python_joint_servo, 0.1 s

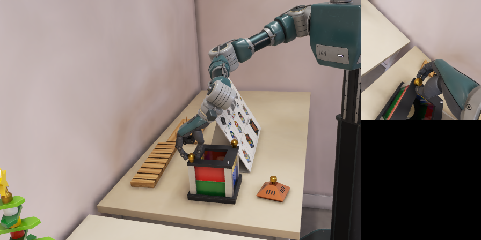R joints 72 18 -85 72 37 -89 99, 666 -60 161, 0 0 -100, 75 -67 0, 20, tips 12 29 125, 24 65 126, 6 64 126, -10 40 64, -21 39 58. Torso joints 817. Base. Camera 1222 892 714, -45 -81 -36, -85 51 -9
arm.servo_j([1.256, 0.306, -1.485, 1.257, 0.648, -1.553, 1.724])
arm.gripper.move(0.020)
arm.move_thumb(0.012, 0.029, 0.125)
arm.move_index(0.024, 0.065, 0.126)
arm.move_middle(0.006, 0.064, 0.126)
arm.move_ring(-0.010, 0.040, 0.064)
arm.move_little(-0.021, 0.039, 0.058)
torso.move(0.817)
base.move(0.000, 0.000, 0.000)

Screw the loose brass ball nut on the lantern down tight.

arm.servo_j([1.264, 0.370, -1.519, 1.336, 0.648, -1.432, 1.605])
arm.gripper.move(0.016)
arm.move_thumb(0.015, 0.031, 0.124)
arm.move_index(0.024, 0.063, 0.125)
arm.move_middle(0.006, 0.058, 0.126)
arm.move_ring(-0.010, 0.040, 0.066)
arm.move_little(-0.021, 0.039, 0.060)
torso.move(0.818)
